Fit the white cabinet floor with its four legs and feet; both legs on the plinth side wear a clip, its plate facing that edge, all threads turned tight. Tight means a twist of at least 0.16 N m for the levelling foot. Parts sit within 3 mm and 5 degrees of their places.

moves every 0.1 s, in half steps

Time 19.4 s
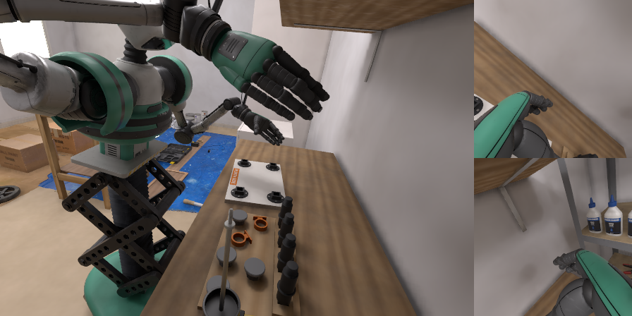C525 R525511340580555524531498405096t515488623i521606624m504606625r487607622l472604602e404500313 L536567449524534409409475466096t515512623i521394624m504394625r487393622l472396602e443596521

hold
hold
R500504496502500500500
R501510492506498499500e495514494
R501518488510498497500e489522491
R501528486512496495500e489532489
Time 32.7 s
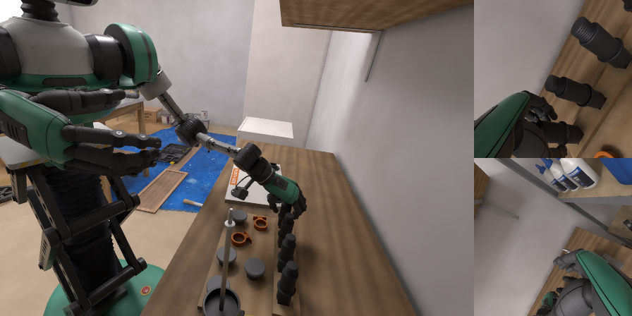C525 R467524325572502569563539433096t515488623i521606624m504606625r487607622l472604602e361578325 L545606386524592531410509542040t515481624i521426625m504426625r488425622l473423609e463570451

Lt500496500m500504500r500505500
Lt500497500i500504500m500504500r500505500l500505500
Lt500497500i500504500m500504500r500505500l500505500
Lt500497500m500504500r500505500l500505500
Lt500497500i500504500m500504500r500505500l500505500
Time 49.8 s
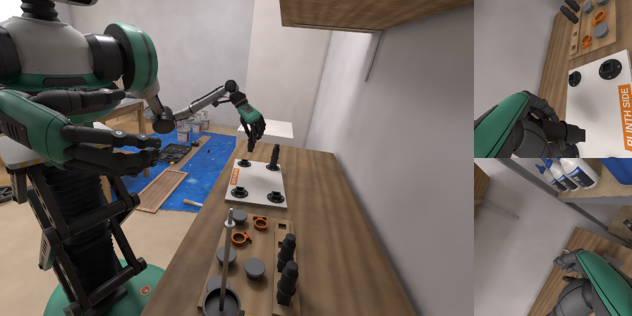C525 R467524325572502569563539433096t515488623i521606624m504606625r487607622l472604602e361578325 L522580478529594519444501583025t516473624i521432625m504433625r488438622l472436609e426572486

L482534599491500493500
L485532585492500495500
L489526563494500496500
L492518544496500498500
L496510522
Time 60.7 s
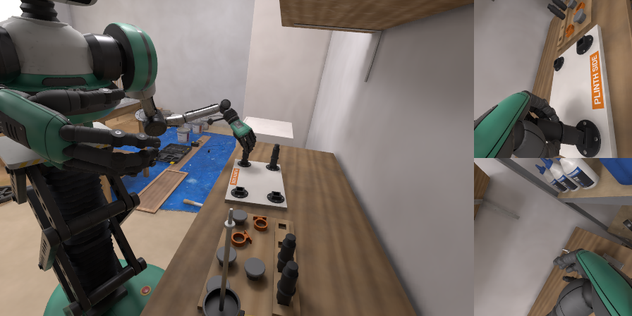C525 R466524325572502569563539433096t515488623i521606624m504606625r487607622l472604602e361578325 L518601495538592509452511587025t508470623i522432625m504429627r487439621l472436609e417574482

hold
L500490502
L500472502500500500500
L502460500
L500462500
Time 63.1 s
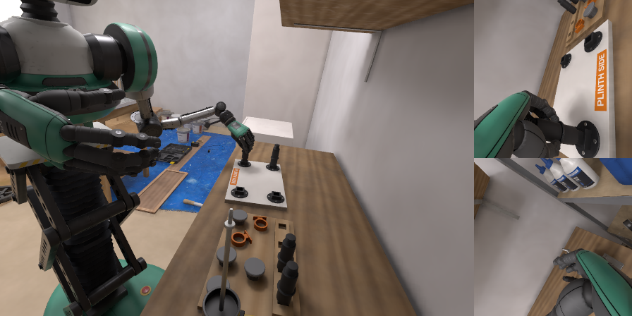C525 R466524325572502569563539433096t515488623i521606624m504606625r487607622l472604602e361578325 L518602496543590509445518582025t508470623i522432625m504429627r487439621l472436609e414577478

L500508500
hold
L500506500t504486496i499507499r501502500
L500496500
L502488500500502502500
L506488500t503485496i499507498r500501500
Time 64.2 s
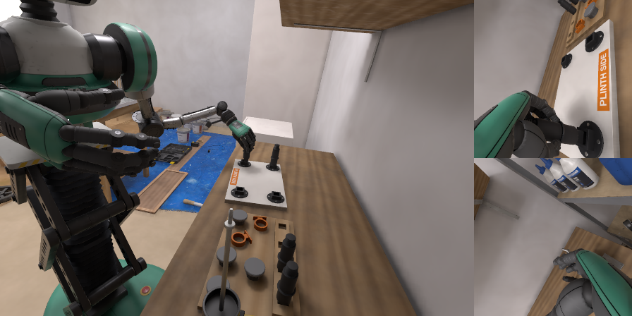C525 R466524325572502569563539433096t515488623i521606624m504606625r487607622l472604602e361578325 L519601496543590508446518582025t508470623i521432625m504430627r487438622l472436609e415576479

hold
L502510500
L502508500
L502492500e506502499
L502474500
L502460500
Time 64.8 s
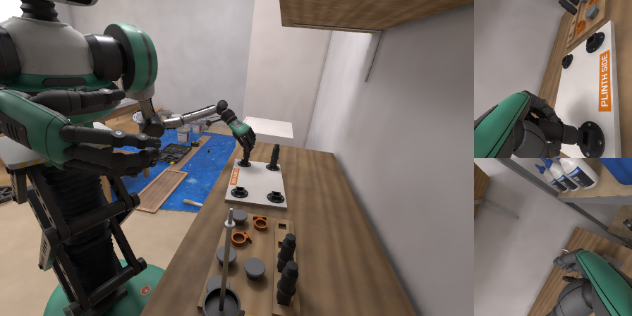C525 R467524325572503569563539433096t515488623i521606624m504606625r487607622l472604602e361578325 L519599496542590508446518582025t509471623i521432625m504430627r488439621l472436609e416576479

L500462500500500502500
L500476500
L498490500
hold
L500500500
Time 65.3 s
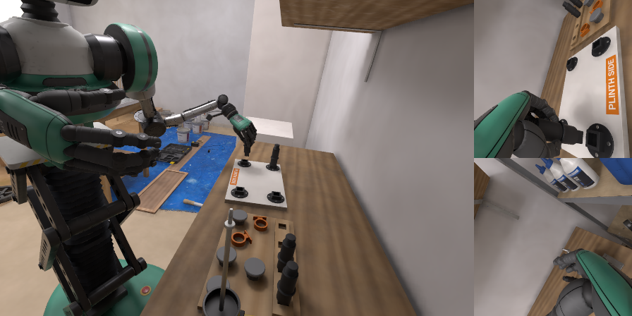C525 R467524325572502569563539433096t515488623i521606624m504606625r487607622l472604602e361578325 L519594496542591508446517582025t509471623i521432625m504430627r488439621l472436609e417575480

L500502500
L498514500500500504500
L494526500500500506500
L496530500500500506500
L498528500
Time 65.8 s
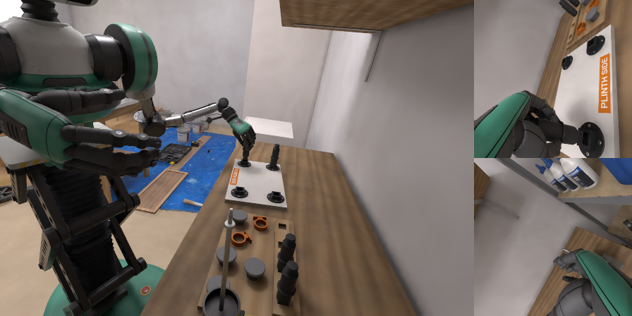C525 R467524325572502569563539433096t515488623i521606624m504606625r487607622l472604602e361578325 L518599496538592508445516582025t509471623i521432625m504430627r488439621l472436609e416575480

L500524500
L498520500
L500510498
hold
L502506500
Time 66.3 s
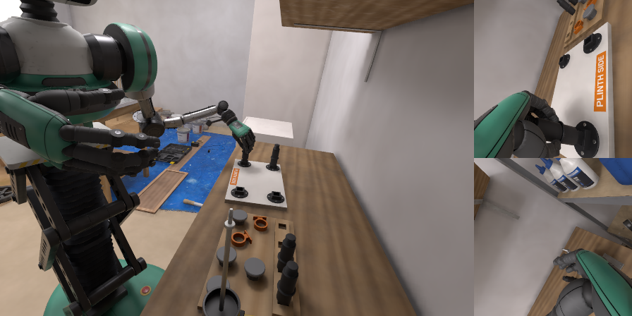C525 R466524325572502569563539433096t515488623i521606624m504606625r487607622l472604602e361578325 L518602496539592508445516582025t509471623i521432625m504430627r488439621l472436609e416576479

hold
L500504500
L500496500
L502488500
L504488500
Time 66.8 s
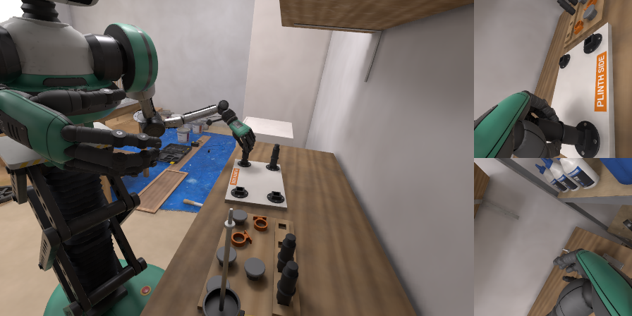C525 R467524325572503569563539433096t515488623i521606624m504606625r487607622l472604602e361578325 L518601496538592508445515582025t509471623i521432625m504430627r488439621l472436609e416576480

L506492500
L504506500
L502514500
Lm501506498r499500500
L498510500
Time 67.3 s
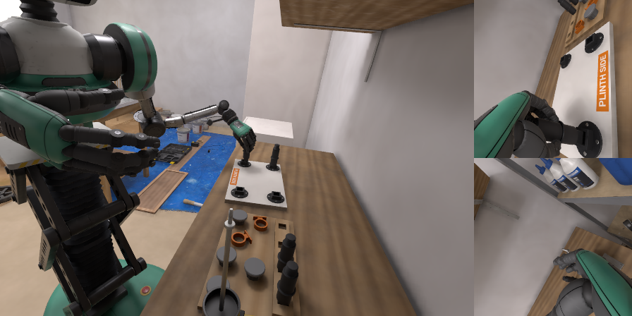C525 R466524325572502569563539433096t515488623i521606624m504606625r487607622l472604602e361578325 L519601496539592508445516582025t509471623i521432625m504430627r488439621l472436609e417576480

hold
hold
L500500502
L500494502502502502500
L500496502
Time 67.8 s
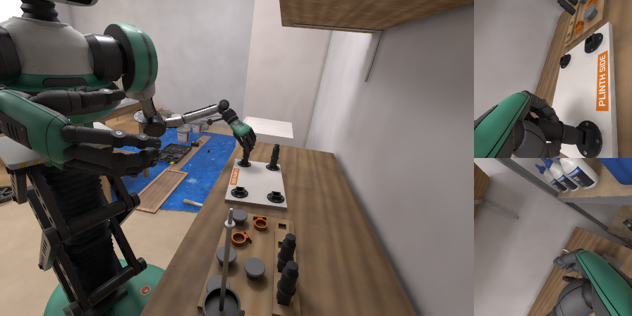C525 R467524325572503569563539433096t515488623i521606624m504606625r487607622l472604602e361578325 L519601496538592508446515583025t509471623i521432625m504430627r487439621l472436609e417575480

L498500502500500502500
L496508502
L498512500
L498512500
hold
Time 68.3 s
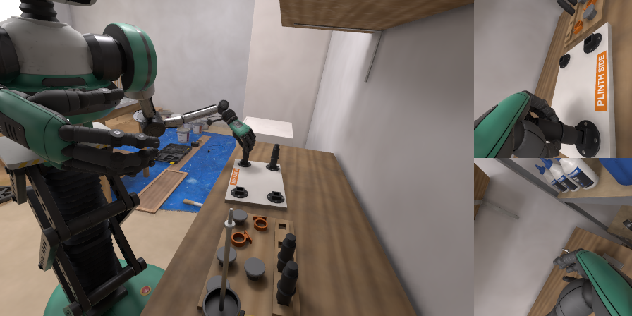C525 R466524325572502569563539433096t515488623i521606624m504606625r487607622l472604602e361578325 L518601496538592508445515582025t509470623i521432625m504430627r487439621l472436609e416575480

hold
hold
L500492500
L500474500
L502460500
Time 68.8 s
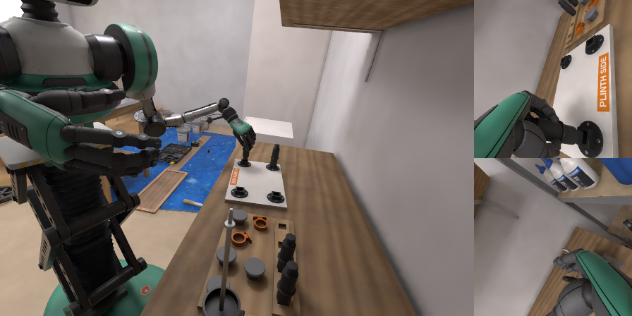C525 R467524325572503569563539433096t515488623i521606624m504606625r487607622l472604602e361578325 L518598496537592508445515582025t509471623i521432625m504429627r487439621l472436609e416575481

L502460500
L500474500
hold
hold
hold
L498514500500500498500
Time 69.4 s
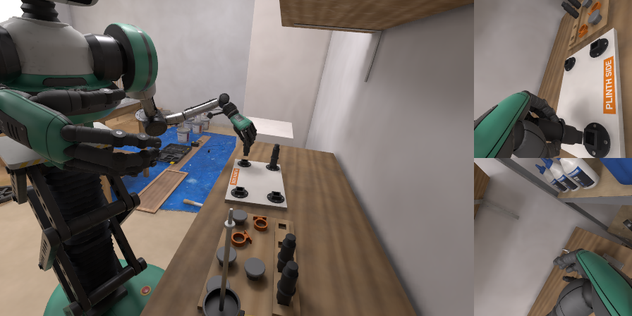C525 R467524325572503569563539433096t515488623i521606624m504606625r487607622l472604602e361578325 L518594496537592508445515582025t509471623i521432625m504429627r487439621l472436609e417574483

L496528500498500498500
L496532498498500498500
L498528498
L500526500
L500522502
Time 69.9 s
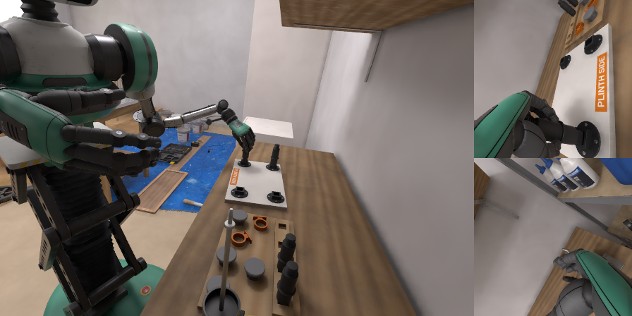C525 R467524325572502569563539433096t515488623i521606624m504606625r487607622l472604602e361578325 L518601496539592507445516582025t509471623i521432625m504429627r487439621l472436609e416576480

L500512500
hold
hold
hold
L500514502
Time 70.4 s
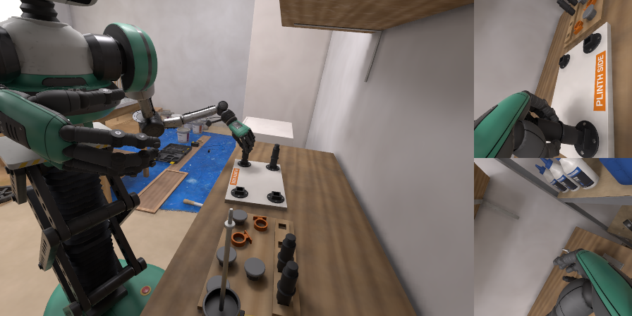C525 R466524325572502569563539433096t515488623i521606624m504606625r487607622l472604602e361578325 L518602496539592508445516582025t508470623i521432625m504429627r487438621l472436609e415576480

L500524500
L500534500
L500538500i500507498m500507498r501502499
L500540502t509488498i500509498m500510497
L502540502
